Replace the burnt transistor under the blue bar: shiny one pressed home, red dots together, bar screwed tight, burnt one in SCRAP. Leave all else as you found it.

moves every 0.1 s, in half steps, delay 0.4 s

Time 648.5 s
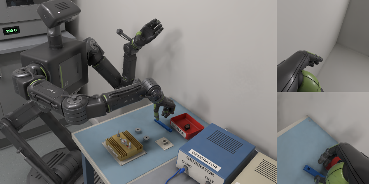C530 R533673495500600500575500566028t515526624i524568626m506569626r490540566l478539559e449632442 L511586531503467406433570473096t515512623i521394624m504394625r487393622l472396602e486694586

R497512499
R496528500500502500500
R496534500
R497530499e499508498
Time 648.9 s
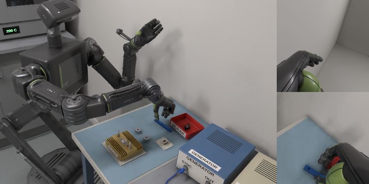C530 R533673495500600500575500566028t515526624i524568626m506569626r490540566l478539559e450632442 L510586531503467406433570473096t515512623i521394624m504394625r487393622l472396602e486694586

R497516499e500502500
hold
hold
Rt500505500i500493500m500494500
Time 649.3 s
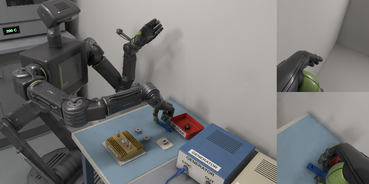C530 R533679495500600500575500566028t515526624i524568626m506569626r490540566l478539559e449635442 L510586531503467406433570473096t515512623i521394624m504394625r487393622l472396602e486694586

hold
R498498501i500493500m500494500
Rt500504500i499493500m500494500
Rt500504500m500494500
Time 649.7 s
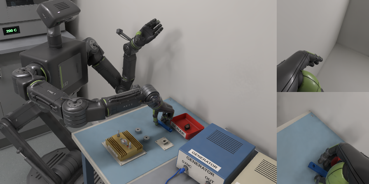C530 R533681495500600500575500566028t515526624i524568626m506569626r490540566l478539559e449635442 L510586531503467406433570473096t515512623i521394624m504394625r487393622l472396602e486694586

Rt499504500i500496499m500494499
Rt499502500
Rt501508497i499494498m500497498r500500499
Rt502517494i498491497m500493497r500500497l501500498
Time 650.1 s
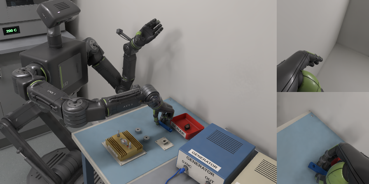C530 R533681495500600500575500566014t516531624i524559626m506561626r490540566l478539559e449635442 L510586531503467406433570473096t515512623i521394624m504394625r487393622l472396602e486694586

Rt503523491i497488496m499490495
R497498499r500500497l501501497
Ri498487495m499490495r500500497
Rl500500498
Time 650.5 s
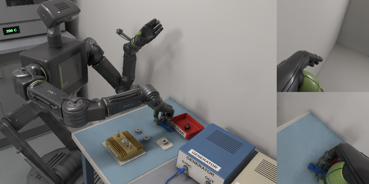C530 R533681495500600500575500566009t515533624i524557626m506557625r490540565l478539559e449635442 L510586531503467406433570473096t515512623i521394624m504394625r487393622l472396602e486694586

Rr500500497l500500498
hold
R498494501r500500497l500501498
R498478501
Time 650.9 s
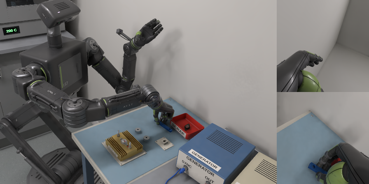C530 R533681495500600500575500566007t515534624i524556626m506557625r490540561l479540556e449635442 L510586531503467406433570473096t515512623i521394624m504394625r487393622l472396602e486694586

R498454501r500501498l500501498
R497426499
R494408497
R476416479r499501499l500501498
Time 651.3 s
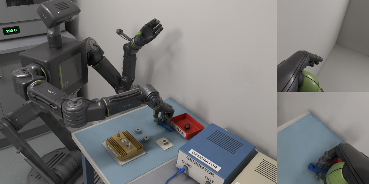C530 R533679495500600500575500566007t515534624i525556626m506557625r491540558l479541553e449635442 L510586531503467406433570473096t515512623i521394624m504394625r487393622l472396602e486694586

R454438459e460468458
R435462439
R423480430t503522492r500501499
R418492428
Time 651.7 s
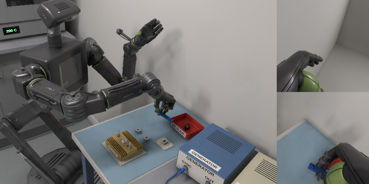C530 R532665494500600500575500566007t515534624i525556626m506557625r491541557l478541552e449629442 L510586531503467406433570473096t515512623i521394624m504394625r487393622l472396602e486694586

R418500428
R419506427500504500500e411512442
R419512427501508502500e412508451
R422516432501508502500e411512458
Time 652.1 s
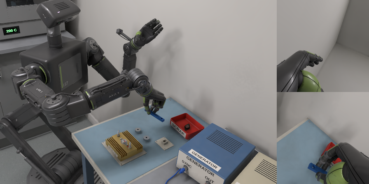C530 R516658479500600500576500566007t515534624i525556626m506557625r490542556l478542551e434626427 L510586531503467406433570474096t515512623i521394624m504394625r487393622l472396602e486694586

R427516437501506502500e418512468
R445510450500504500500e434512478
R462508466499504503500e455508487
R481504485t504522492r500501500
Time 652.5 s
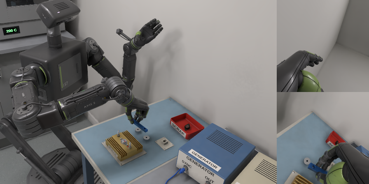C530 R501660465500600501578500563007t515534624i525556626m506557625r490542556l478542551e419627418 L510586530503467406433570474096t515512623i521394624m504394625r487393622l472396602e486694586

hold
hold
hold
hold
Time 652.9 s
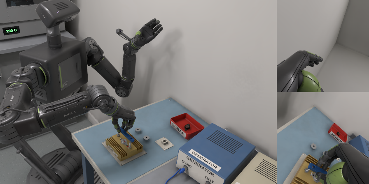C530 R490663455500600501580500560007t515534624i525556626m506557625r490542556l478542551e403630413 L510586530503467406433570474096t515512623i521394624m504394625r487393622l472396602e486694586

hold
hold
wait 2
R500498504500502500500
R500500504501506502500
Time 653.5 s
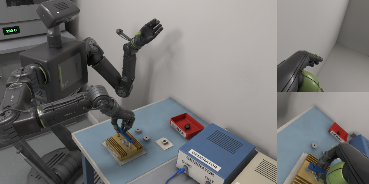C530 R490663455499600501580500560007t516534624i525556626m506557625r490543556l478542551e404630413 L510586530503467406433570474096t515512623i521394624m504394625r487393622l472396602e486694586

R500504504501508502500
R499508503
R499508503
R498508501
R498508501
R498508501
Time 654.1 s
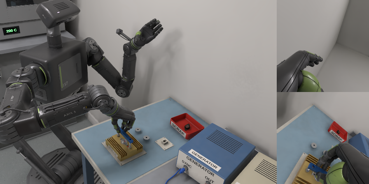C530 R491664456498600501582501557007t516534624i525556626m506557625r490543556l478542551e404630413 L510586530503467406433570474096t515512623i521394624m504394625r487393622l472396602e486694586

R499508503
R499508503t505522491i496487494
R498508501
R498510501
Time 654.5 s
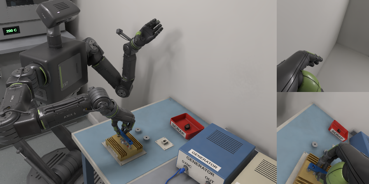C530 R490666455498600501582501557007t516534624i525556626m506557625r490543556l478542551e403631413 L510586530503467406433570474096t515512623i521394624m504394625r487393622l472396602e486694586

R498510501
R498508501
R498504501
R499502503
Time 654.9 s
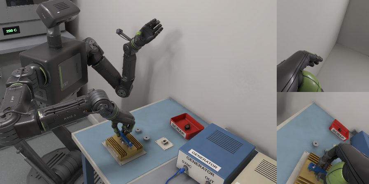C530 R491668455498600501582501557007t516534624i524556625m506557625r490543556l478542551e403632412 L510586530503467406433570474096t515512623i521394624m504394625r487393622l472396602e486694586

hold
hold
hold
Rt502511497i499493498m500495498
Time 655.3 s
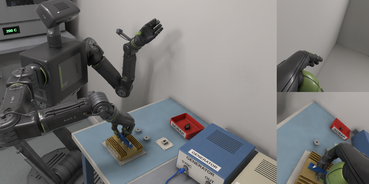C530 R490670455498600501582501557007t516534624i524556625m506557625r490543556l478542551e403633412 L510586530503467406433570474096t515512623i521394624m504394625r487393622l472396602e486694586

Rt500499500i500499500m500499500
Rt500498500i500502500m500502500
R498498501t500496500i500504500m500504500
Rt500491500i501513500m500512500r500499502l500499501
Rt500491500i500512500m500511500r500500504l501497503
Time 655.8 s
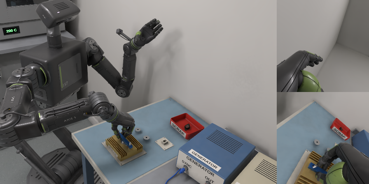C530 R491670456498600501582501557009t516533624i524557626m507557625r490543556l478542551e403633412 L510586530503467406433570474096t515512623i521394624m504394625r487393622l472396602e486694586

Rt500495500i500508500r500499504l500498504
Rr500498506l501498506
Rt500501500r500498505
Rr500499504l501499504
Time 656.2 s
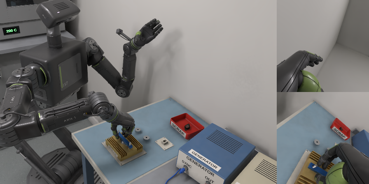C530 R490670455498600501582501557022t516527624i524564626m507565625r490542557l478542551e403633412 L510586530503467406433570474096t515512623i521394624m504394625r487393622l472396602e486694586

Rl500500502
Rr500500502l500500502
R499488503
R499472503
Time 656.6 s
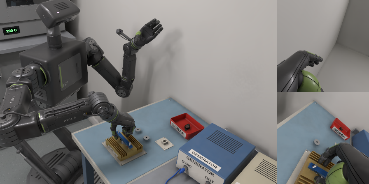C530 R490670455498600501582501557030t516524624i524569626m507570625r490540564l479539558e403633412 L510586530503467406433570474096t515512623i521394624m504394625r487393622l472396602e486694586

R508462516497490495500t499497500i500503500m500503500
R522462538493470483500
R537478558494454480500m500502500
R546502571496444484500e574508525
R548524570498444496500
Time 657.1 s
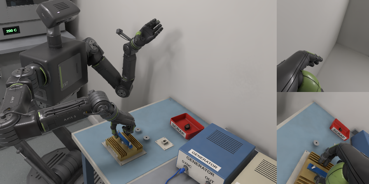C530 R491668456498600501582501557030t516524624i524569626m507570625r490540566l479539560e403632412 L510586530503467406433570474096t515512623i521394624m504394625r487393622l472396602e486694586

R544538563498452510500
R535538550498462514500
R523530535499472512500
R513518520500484509500
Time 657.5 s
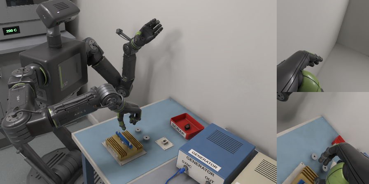C530 R498664466510600499561495579036t515522624i524572626m507572625r490540566l479539560e414632416 L510586530503467406433570474096t515512623i521394624m504394625r487393622l472396602e486694586

R505506509
R499500503500498500500
R497498499
hold
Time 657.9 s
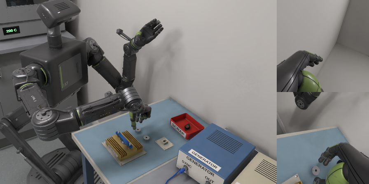C530 R506672477502600500536499593036t515521624i524572626m507572625r490540566l479539560e431636424 L511586531503467406433570473096t515512623i521394624m504394625r487393622l472396602e486694586

R499506498
R502520499
R502532499
R500534500
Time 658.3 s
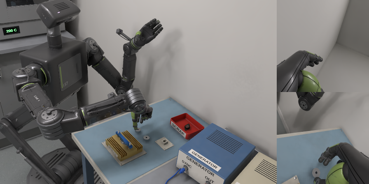C530 R506673478500600501533500595036t515521624i524572626m507572625r490540566l479539560e433636426 L510586531503467406433570473096t515512623i521394624m504394625r487393622l472396602e486694586

R499524498
hold
R498500501
Rt500506500i500494500m500494500
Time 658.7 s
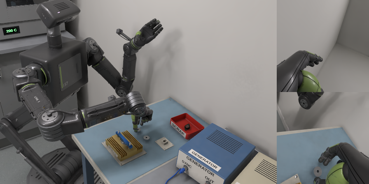C530 R507677478500600501533499594036t515521624i524572626m507572625r490540566l479539560e433638426 L510586531503467406433570474096t515512623i521394624m504394625r487393622l472396602e486694586

Rt500511500m500489500
Ri500494500
Rt500504500i500494500m500495500
Rt500503499i499497499m500498499
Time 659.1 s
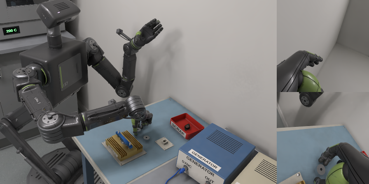C530 R507680478500600501533499594036t515521624i524572626m507572625r490540566l479539560e433640426 L510586531503467406433570474096t515512623i521394624m504394625r487393622l472396602e486694586

Rt501513496i499493498m499493497r500500498l500501498
Rt503524491i498490496m499489495r500500497l501500497
Rt502518494i499492497m499491496
Rt501518494i499491497m500490496r500500497l501501497
